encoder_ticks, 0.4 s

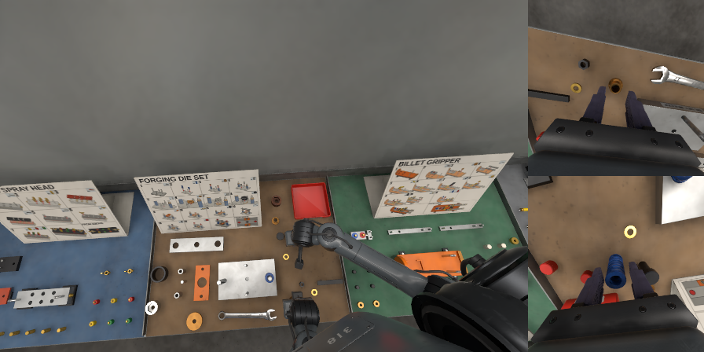R joints -21 19 -23 98 -24 -70 75, 233 -180 63, 0 0 -100, 42 91 0, 46. L joints -18 2 -74 81 47 -67 4, 51 -65 61, 0 0 -100, 42 91 0, 37. Torso joints 768. Base. Head -29 69. Camera 209 -27 995, 32 -17 -93, -48 -88 0
1809,2262,1790,3165,1778,1255,2904,46,1845,2076,1202,2970,2583,1284,2098,37,768,0,0,2048,1722,2829

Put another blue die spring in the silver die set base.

1808,2262,1790,3165,1779,1255,2903,6,1845,2076,1202,2970,2583,1284,2098,37,768,0,0,2048,1721,2829
